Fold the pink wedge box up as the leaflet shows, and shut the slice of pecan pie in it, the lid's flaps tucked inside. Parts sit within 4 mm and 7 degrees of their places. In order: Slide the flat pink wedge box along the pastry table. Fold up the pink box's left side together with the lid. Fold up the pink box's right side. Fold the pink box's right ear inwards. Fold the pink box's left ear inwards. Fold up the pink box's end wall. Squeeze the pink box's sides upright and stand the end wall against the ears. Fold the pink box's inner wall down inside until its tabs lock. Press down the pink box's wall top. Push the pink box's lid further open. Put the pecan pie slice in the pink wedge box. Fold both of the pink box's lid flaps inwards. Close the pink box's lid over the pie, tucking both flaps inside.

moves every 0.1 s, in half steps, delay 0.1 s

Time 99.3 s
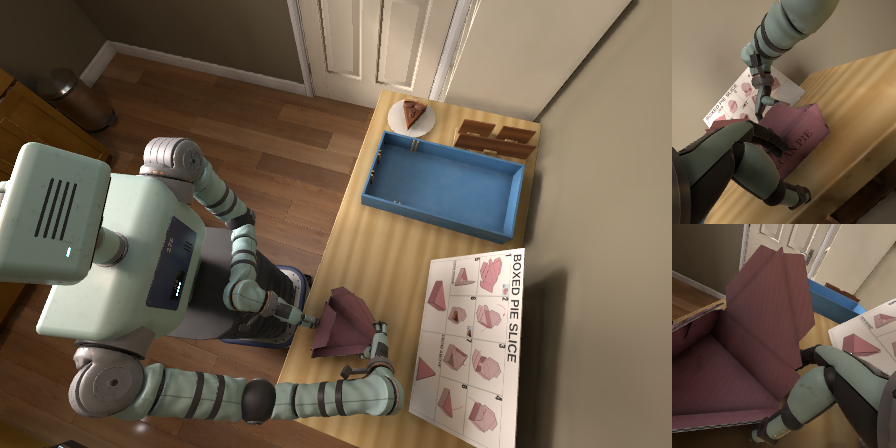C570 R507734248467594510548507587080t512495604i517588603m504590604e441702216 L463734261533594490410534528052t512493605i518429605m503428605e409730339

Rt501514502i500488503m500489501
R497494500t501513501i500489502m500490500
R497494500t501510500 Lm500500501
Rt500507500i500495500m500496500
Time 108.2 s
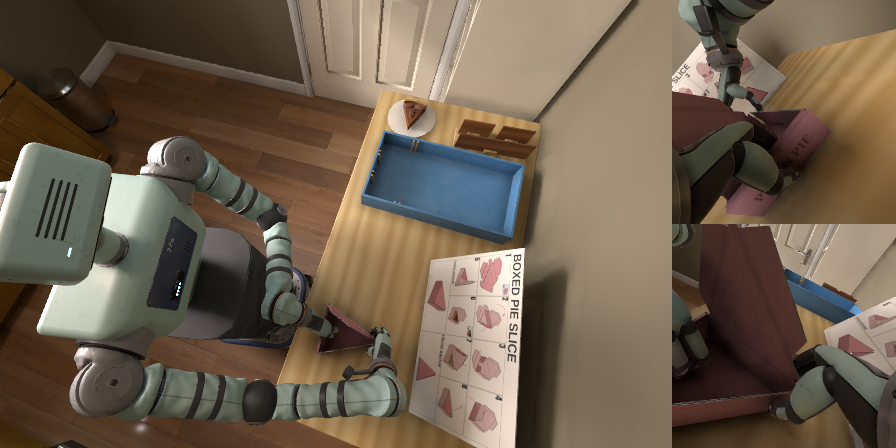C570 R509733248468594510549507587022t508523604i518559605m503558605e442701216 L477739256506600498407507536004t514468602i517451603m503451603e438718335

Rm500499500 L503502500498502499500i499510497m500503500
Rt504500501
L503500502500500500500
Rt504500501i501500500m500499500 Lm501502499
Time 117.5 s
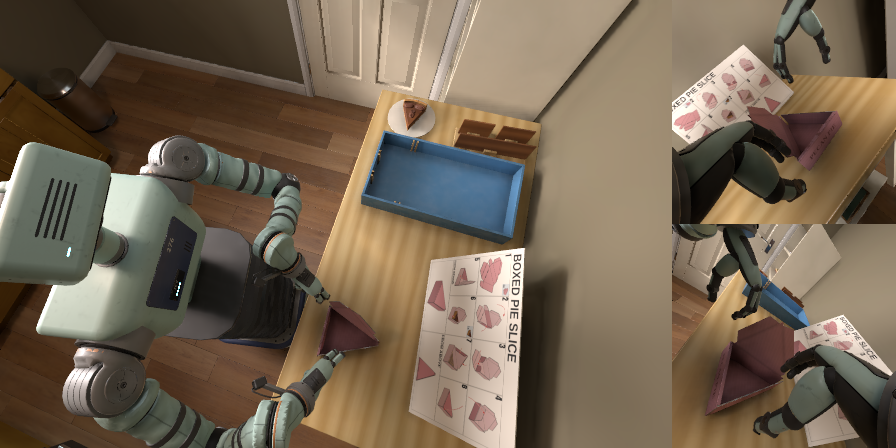C570 R481701235505600505578493563065t513501605i518578606m503578605e418709188 L471710278490598485414499550035t512485604i518437605m503437605e448710357

R521470516492536501500t500496500i500504500m500505500 L524484551490508507500t500505500i500495500m501495500
R520470517494536501500t500497500i500503500 L525484549490508507500t500503500i500498500m501498500
R518472519494536501500e545462506 L525486549490508507500t500505500i500495500m500495500
R520474520494536501500t500498500i500502500m500502500 L525484549490508507500t500502500i500498500m500498500e486500535
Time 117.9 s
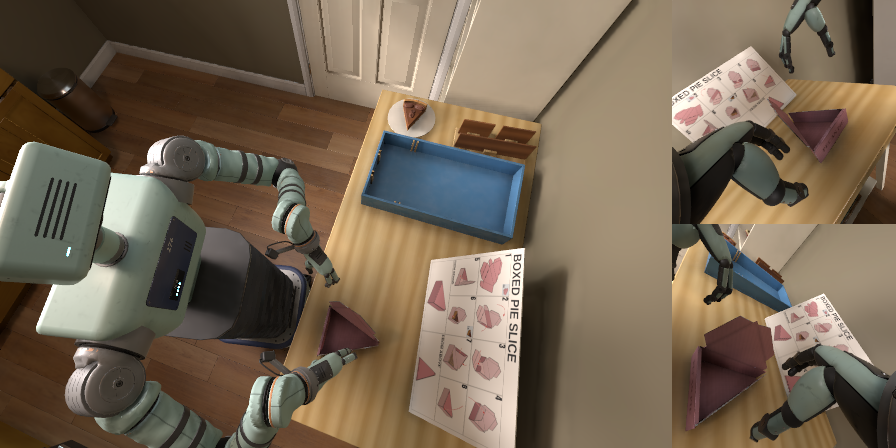C570 R486695237504600498592497539075t513495605i518583606m503583605e427699186 L477707289483596477418499557044t512489604i518432605m504432605e446709368

R520474520494536501500 L525484549490508507500t500505500i500494500m500494500e487498530
R519476522496536502500t500498500i500501500m500502500 L524484548490510507500t500502500i500498500m500498500e490496530
R517476520496536502500 L524486548490508507500t500506500i500494500m500494500e491494528
R518474519494536501500t500498500i500501500m500502500e544424505 L520486543491508506500i500496500e493494522
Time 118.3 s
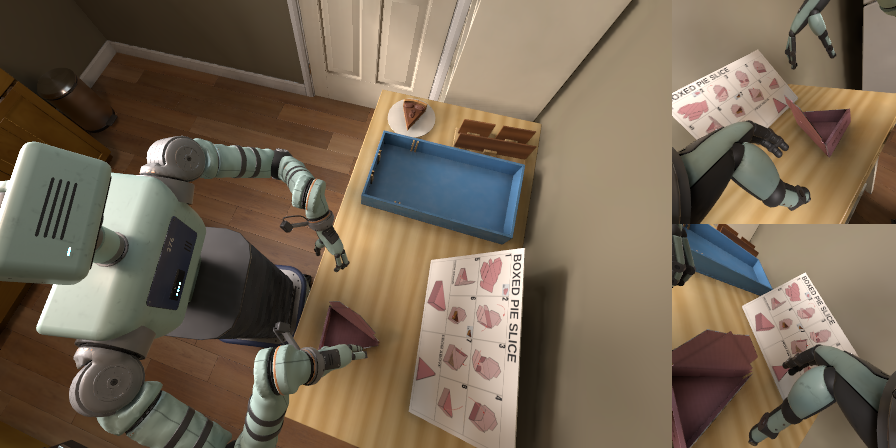C570 R491690241502600493599499513079t512493604i518586605m503585605e438688189 L483704299476593471422499562053t512493604i518428605m504428605e444709376

R520472520494536501500e544410505 L511490526495504504500
R518474519494536501500t500499500i500502500m500502500e538400509 L501496508
R518474519496536499500e534392515
R515476516497532500500t500499500e528410523
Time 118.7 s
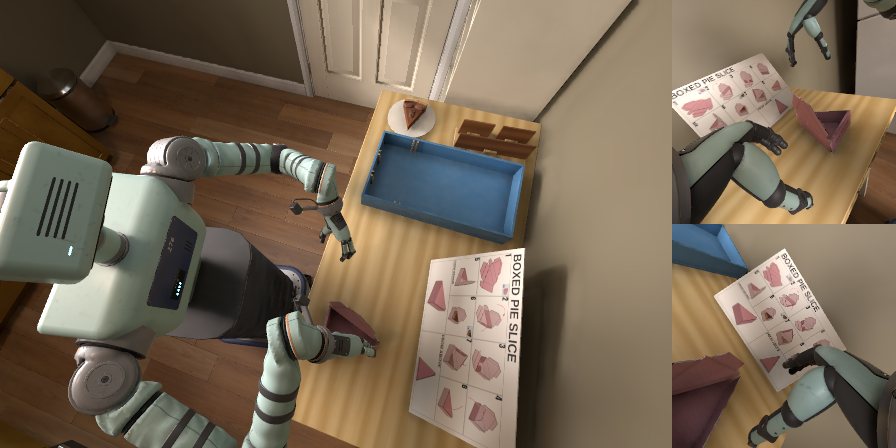C570 R496685246498599488599500485080t513492604i518586605m503587606e447669190 L486702305472590468424500565061t512497604i518424605m504424605e443708379

R508484509499518502500
R500492503500506500500
hold
hold
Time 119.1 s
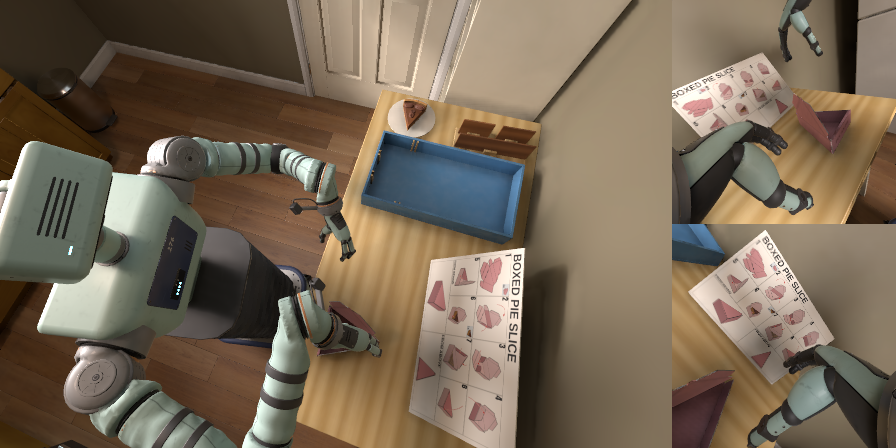C570 R498682248495599486595500470080t512491604i518587605m503588606e451656193 L486702305472590468424500565061t512497604i518424605m504424605e443708379

R497498500
hold
hold
L497496500
hold
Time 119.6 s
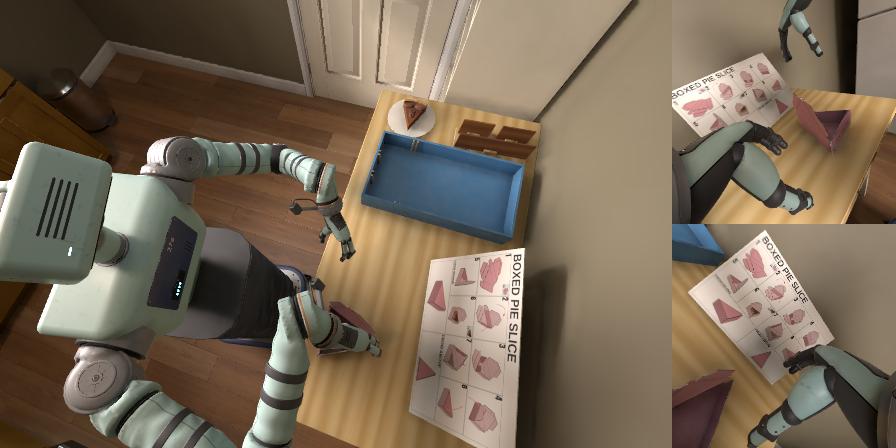C570 R498682248496599486595500470080t512491604i518587605m503588606e451656193 L486702305472590468424500565061t512497604i518424605m504424605e443708379

hold
L497498500
Rm500499500
Ri498501500m500484498
Rt500499500i496501500m500460485
Ri495501499m501456468
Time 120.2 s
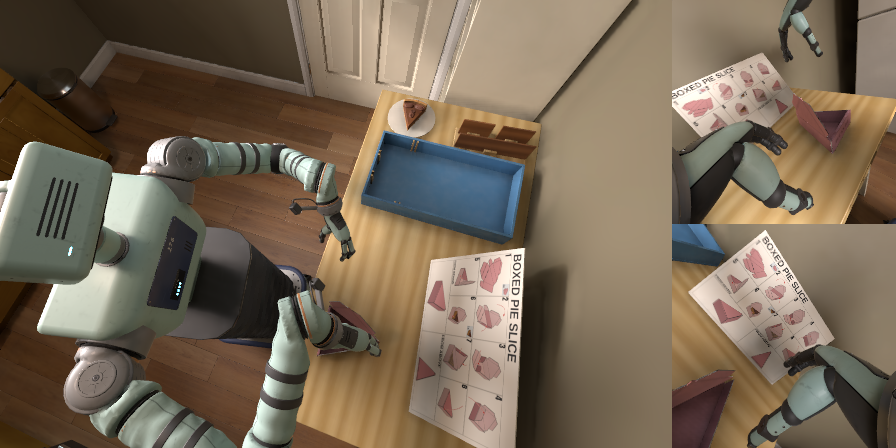C570 R498682248496599486595500470075t512491604i516589604m503568602e451656193 L485702305472591468424500565061t512497604i518424605m504424605e443708379

Rt500498500m502467464
Rm502487475
Rm501496489
Rm500499494
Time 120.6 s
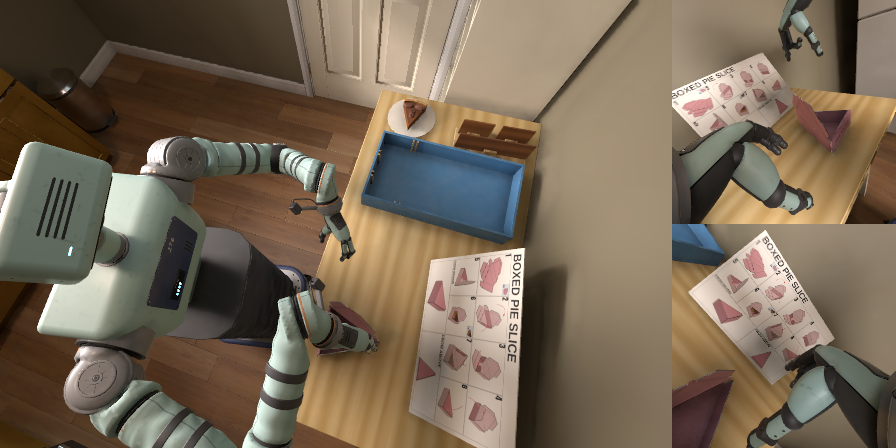C570 R498682248496599486595500470059t512490603i513585605m505537567e451656193 L485702305472591468424500565061t512497604i518424605m504424605e443708379

Rm500500496
hold
B501503501
B504510504
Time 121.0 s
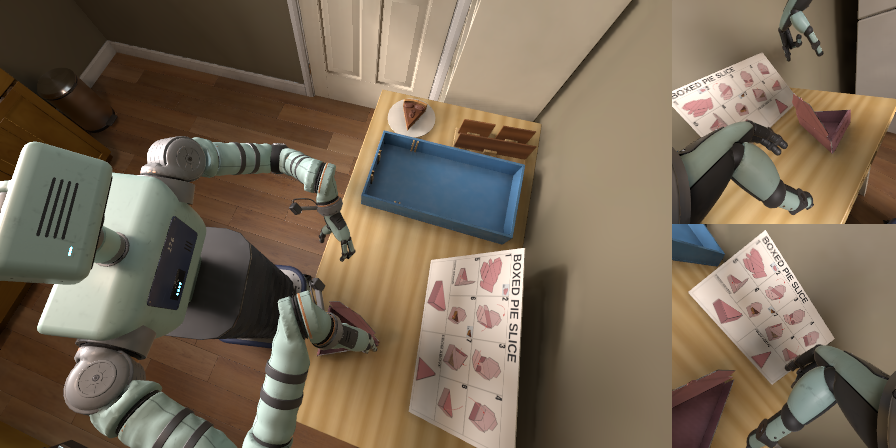C570 R498682248496599486595500470059t513489603i513585605m505537563e451656193 L485702305472591468424500565061t512497604i518424605m504424605e443708379

B506517507
B509523510
B511530513
B514536515
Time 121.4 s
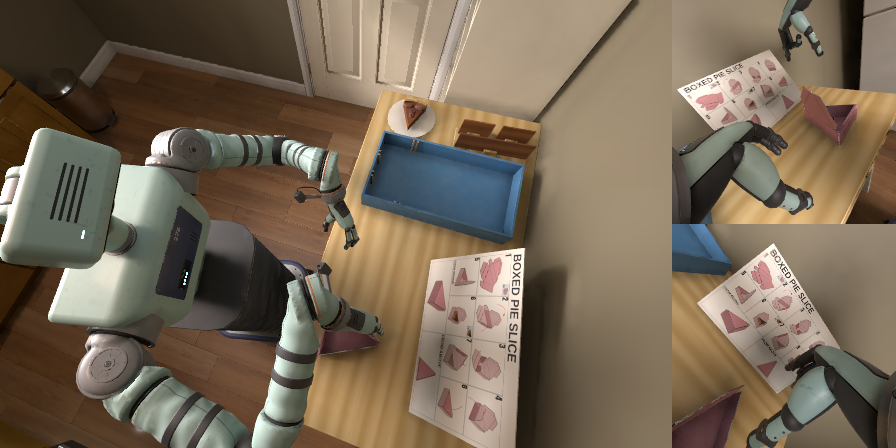C570 R503682258496599487596500472059t513489603i513585605m505537563e456656201 L489702316473591467422500563061t512497604i518424605m504424605e444708387

B516541517
B517546519
B518552521
B520556523
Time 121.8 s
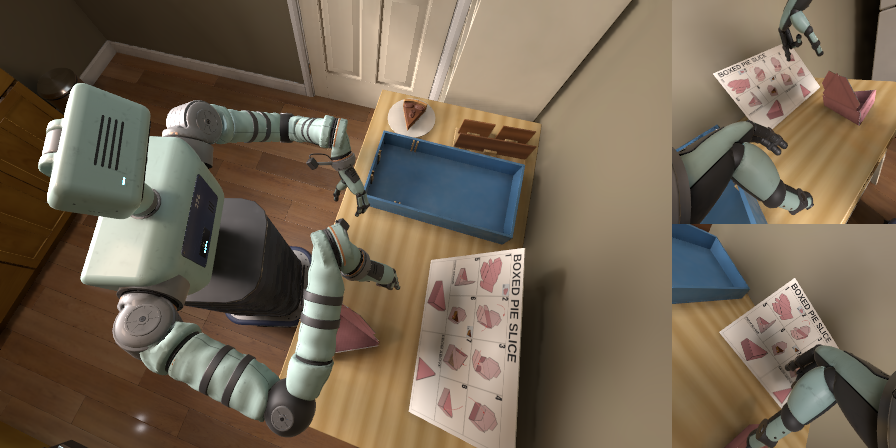C570 R514682283497599486597500478059t513489603i513585605m505537563e469656222 L497702340475591466419500558061t512497604i518424605m504424605e448708407

B522559525
B523562526
B523564527
B523566528
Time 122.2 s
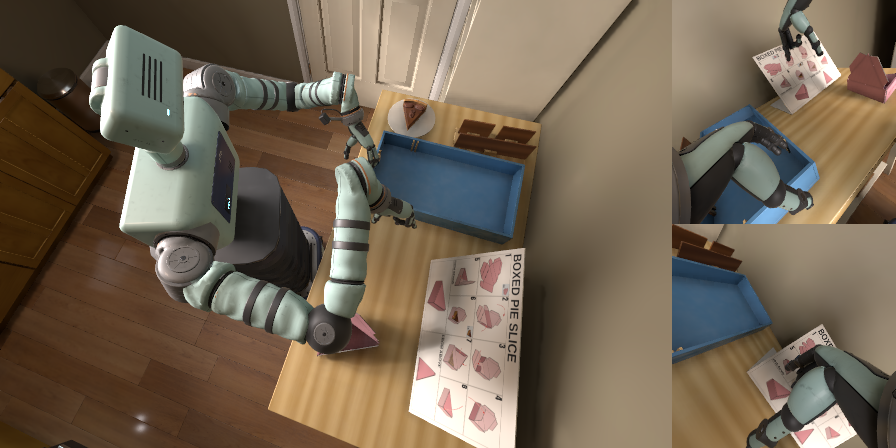C570 R528682325498599486599500486059t513489603i513586605m505537563e490656263 L506702380478590464414500551061t512497604i518424605m504424605e451708445

B524567528
B524566528
B524566528
B524565527
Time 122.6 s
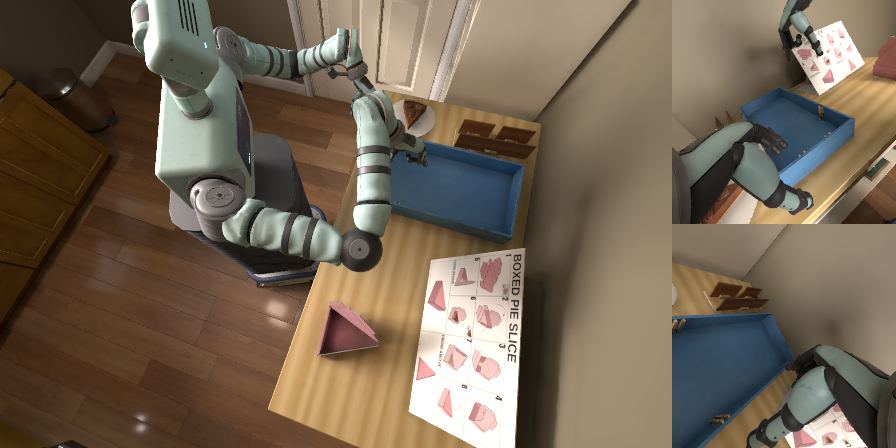C570 R536682361499599486600500494059t513489603i513586605m505537563e502656292 L510702414481590462410500544061t512497604i518424605m504424605e451708471

B523562525
B521559524
B520556524
B519552522
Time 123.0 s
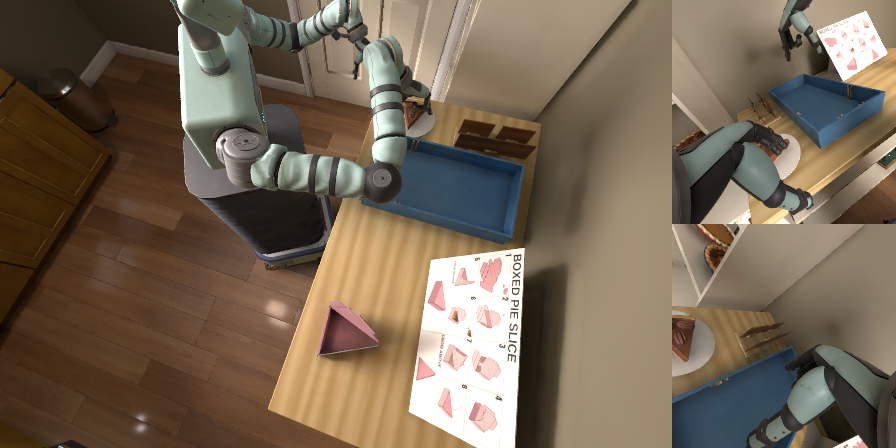C570 R543682400500599486600500502059t513489603i513586605m505537563e514656328 L513702450484590460407500537061t512497604i518424605m504424605e449708503

B518547520
B516543518
B514537515
B511531513
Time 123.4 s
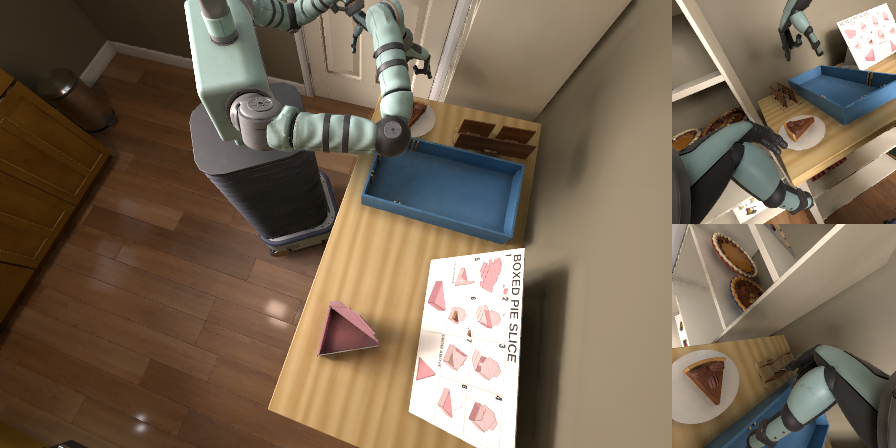C570 R546682432501599485600500508060t513489603i513586605m505537563e523656362 L512702480486590459405500531061t512497604i518424605m504424605e445708532

B509524510
R496496492 B507517507
B504511505
hold
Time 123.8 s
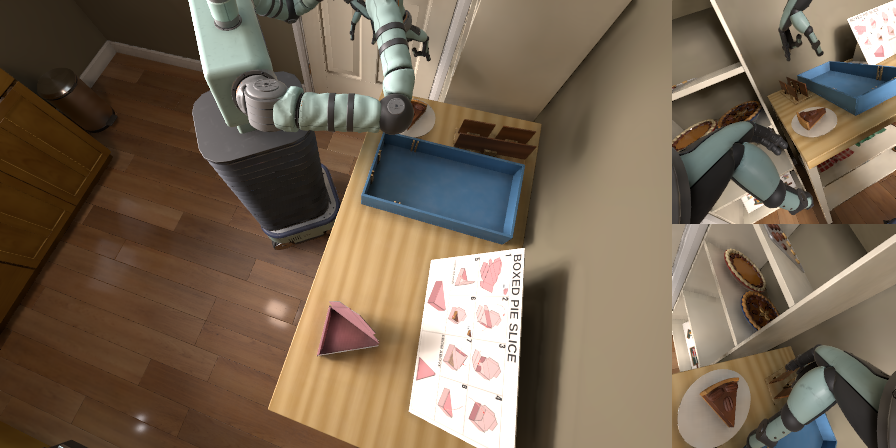C570 R546682443501599486599500510060t513489603i513587605m505537563e524656372 L512702491488590459404500529061t512497604i518424605m504424605e443708540

hold
hold
hold
hold
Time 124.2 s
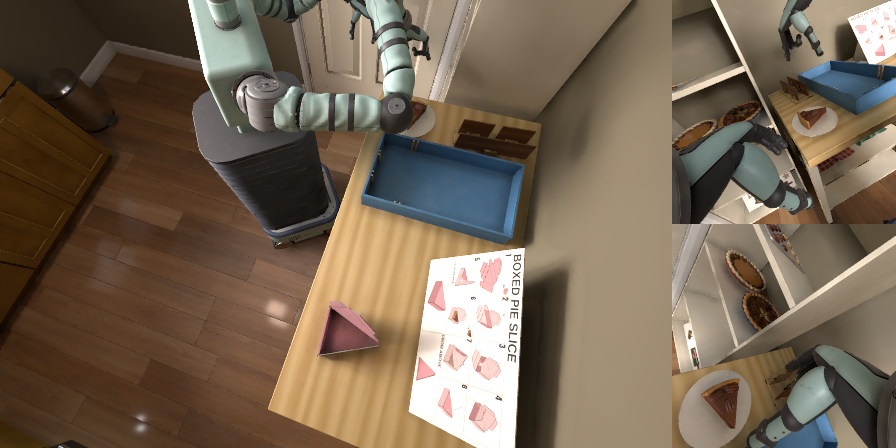C570 R546682443501599486599500511060t513489603i513587604m505537563e525656374 L511702491488591459404500529061t512497604i518424605m504424605e443708542

hold
hold
hold
hold
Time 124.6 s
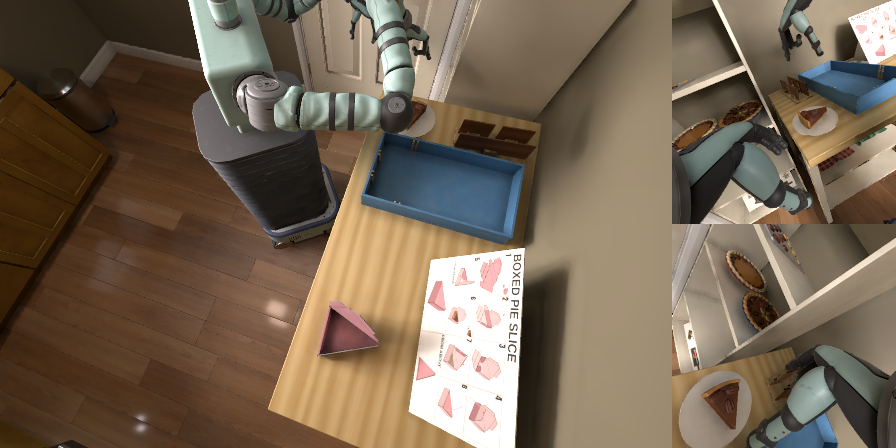C570 R546682443501599486599500511060t513489603i513587604m505537563e525656374 L512702491488590459404500529061t512497604i518424605m504424605e443708541

hold
hold
hold
hold
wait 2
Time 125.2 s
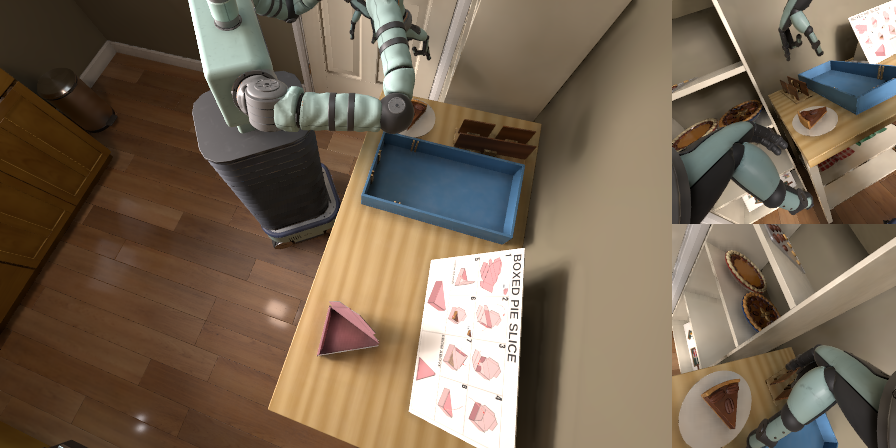C570 R546682443501599486599500511060t513489603i513587604m505537563e525656374 L512702491488591459404500529061t512497604i518424605m504424605e443708541

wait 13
R505534496500512500500t500501501
R515572494500524500500i500501500
R519586492500526500500e496554509
R519586492500526500500e493558512
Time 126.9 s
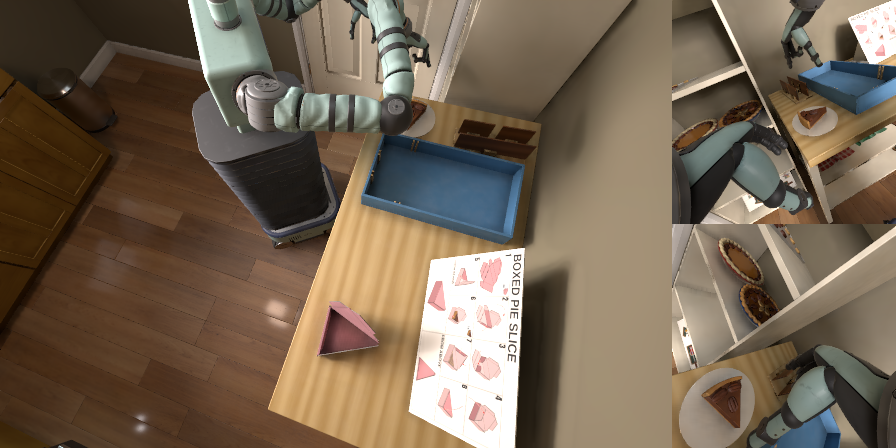C570 R548690443500599486600500502060t512490603i513588604m505537563e525659375 L511702491488591459404500529061t512497604i518424605m504424605e443708541

R518584493501528498500e492554514
R515582494501528498500t500501500i500499500e491550516
R516582492501526498500
R516578492501524498500
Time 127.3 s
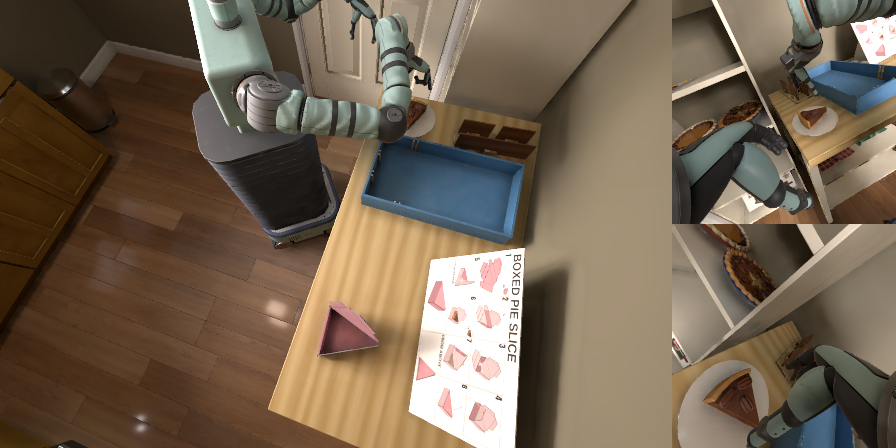C570 R552710441497599486598501481059t513491604i513588604m505537563e523671377 L512702491488591459404500529061t512497604i518424605m504424605e443708541

R508546496500514500500
R501514498
R498498499500500497500
hold
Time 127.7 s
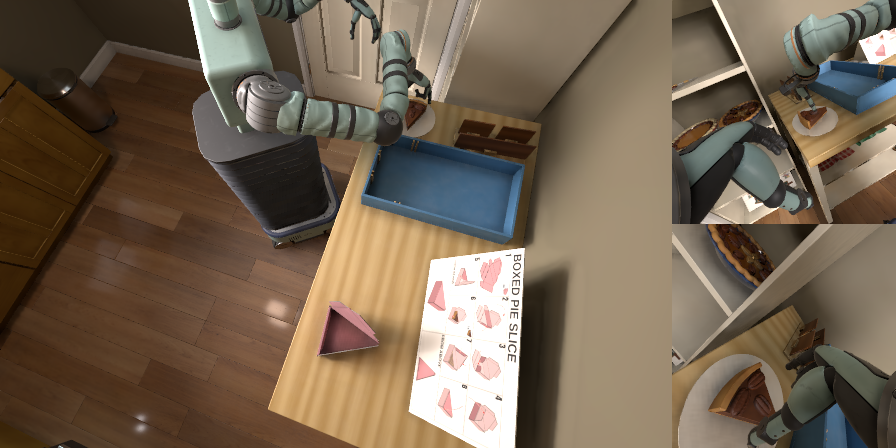C570 R555721441495599486595501470058t513491604i513587604m505537563e521677380 L512702491488591459404500529061t512497604i518424605m504424605e443708541

hold
hold
hold
R500496497
hold
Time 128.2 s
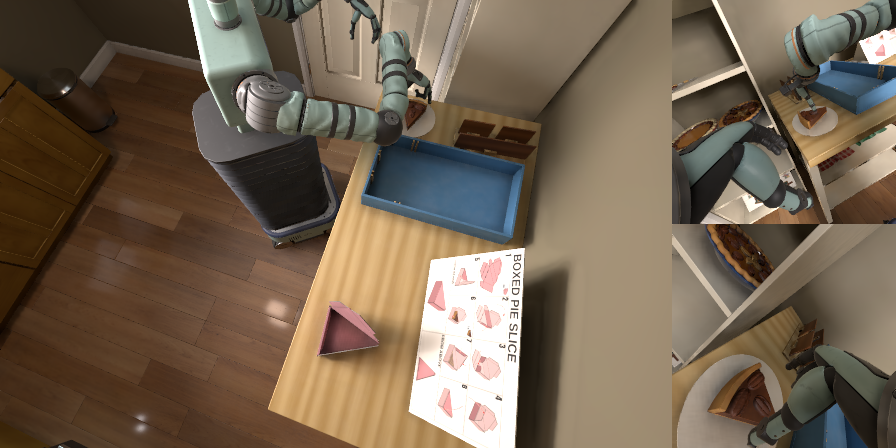C570 R555721441496599486595500470058t513491604i513587604m505537563e521677380 L512702491488590459404500529061t512497604i518424605m504424605e443708541

hold
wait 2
R498530499502500501500t500503501i500497501
R497560500502498501500t500502501i500498501
R498556499
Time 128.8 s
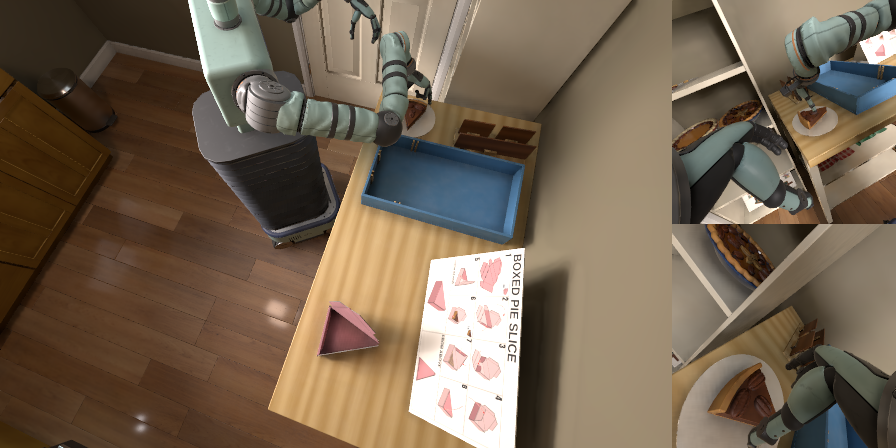C570 R555724441496599487595500470057t513492604i513586604m505537563e521678380 L512702491488591459404500529061t512497604i518424605m504424605e443708541

R498538499
R497518500
hold
hold
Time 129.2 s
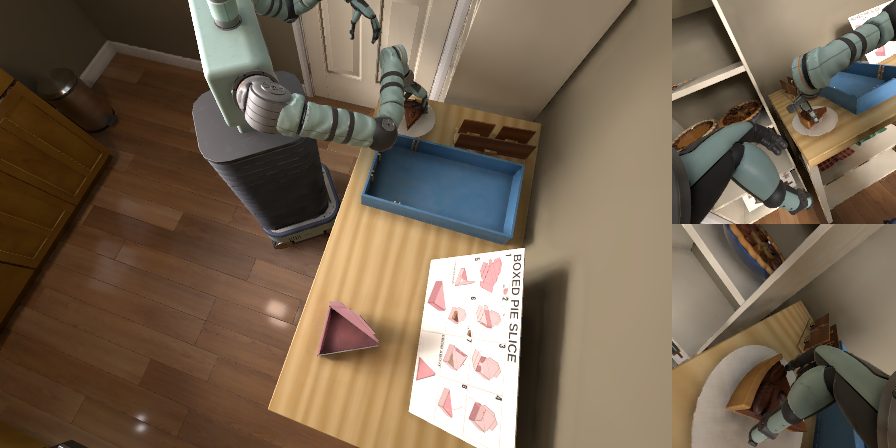C570 R555733441495599487596500471055t513493604i513585605m505537563e519684380 L512702491488591459404500529061t512497604i518424605m504424605e443708541

hold
Rt500502500i500497500
Ri500498501
Rt500506501i500494501m500500498
Rt500502500i500498500m500500499
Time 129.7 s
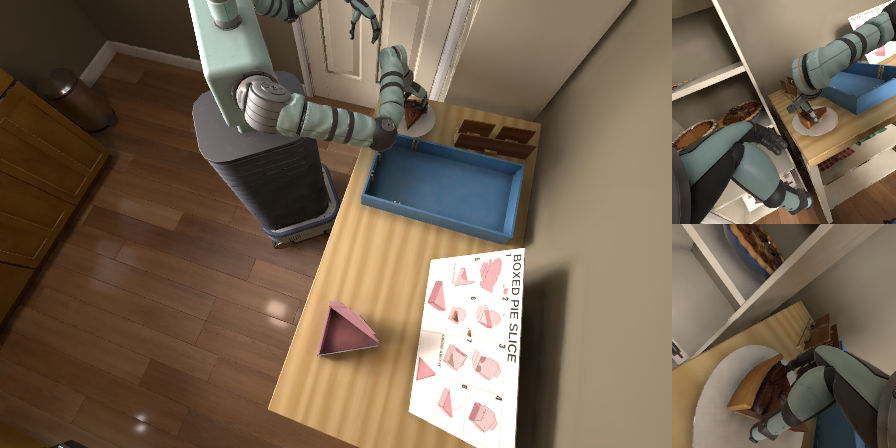C570 R555733441496599487596500471050t513496605i513582606m505537562e519684380 L512702491488590459404500529061t512497604i518424605m504424605e443708541

Rt500503501i500497501
Rt500499499i500501499m500500501
Rt500501500i500499500
Rt500505500i500494500m500500499
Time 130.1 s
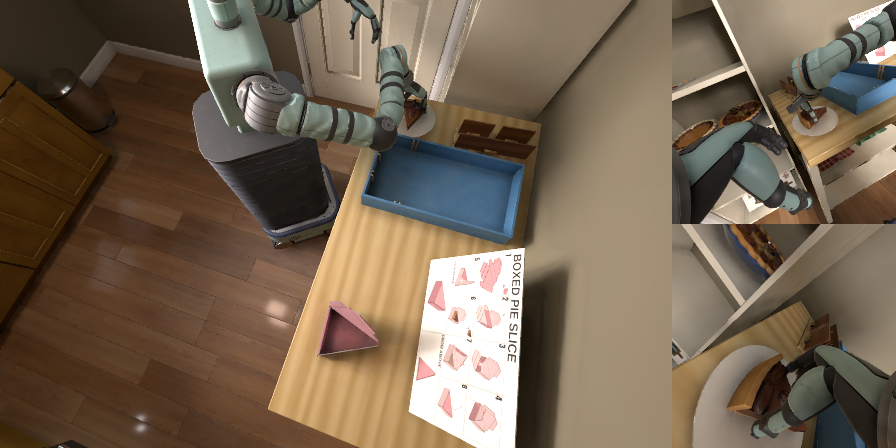C570 R555733441496599487596500471048t513498605i513580606m505537562e519684380 L512702491488590459404500529061t512497604i518424605m504424605e443708541

Rt500510501i500491500m500500497
Ri500493500
Ri500496499m500500497
Rt500509501m500500497
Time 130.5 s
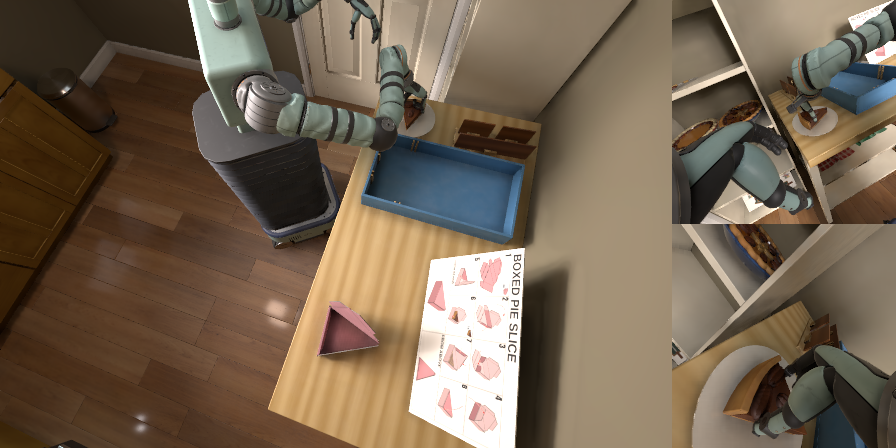C570 R555733441496599487596500471042t513500605i512573608m505537560e519684380 L512702491488590459404500529061t512497604i518424605m504424605e443708541

hold
Ri500496500m500500497
Rt501504500i501496500
Rt501501500i501497500m500500498
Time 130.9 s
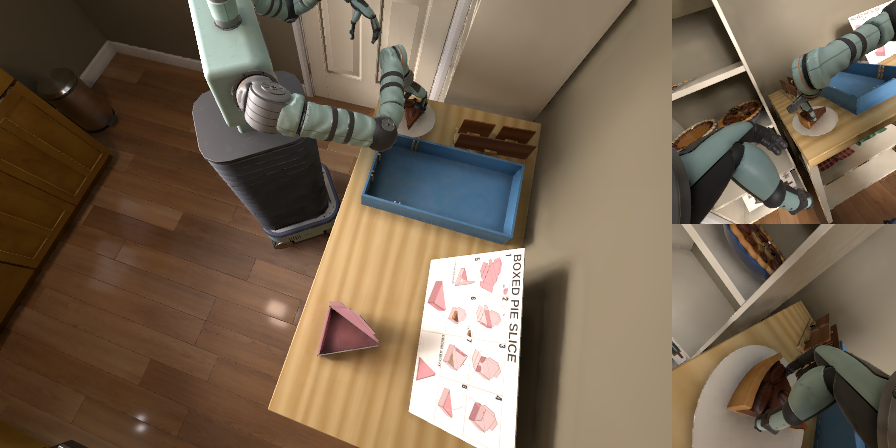C570 R555733441495599487596501471039t513504606i513574606m505537555e519684380 L512702491488590459404500529061t512497604i518424605m504424605e443708541

Rt500502500m500500498
Rt500504500i500496500
Rm500501498
hold
Ri500496500
hold
Rt500504500i500495500
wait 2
Rt500505500
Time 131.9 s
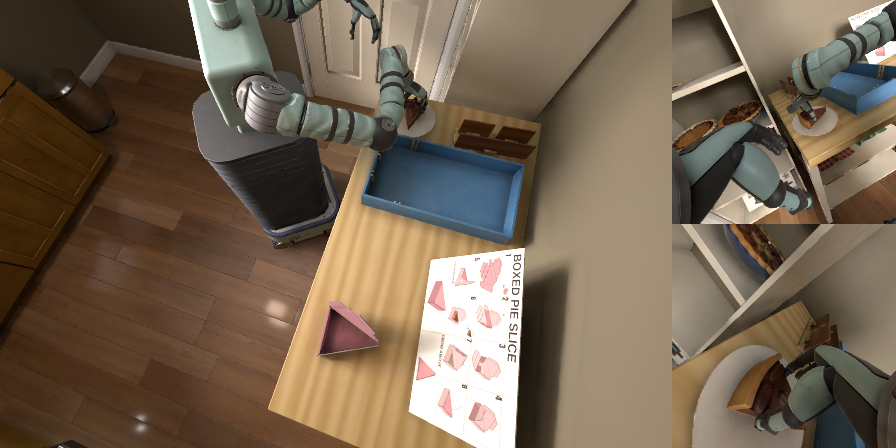C570 R555733441496599487596500471038t513505605i513573606m505538553e519684380 L512702491488590459404500529061t512497604i518424605m504424605e443708541

hold
hold
Ri501495500
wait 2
Ri500495500
Rt500505500
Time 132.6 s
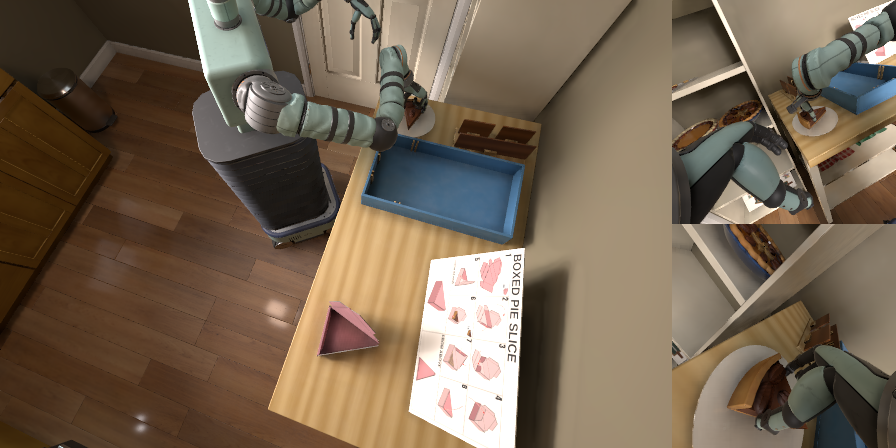C570 R555733441496599487596500471038t513505605i513572606m505538553e519684380 L512702491488590459404500529061t512497604i518424605m504424605e443708541

hold
hold
Ri500494500
hold
Rt500505500
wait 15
Rt499505500
hold
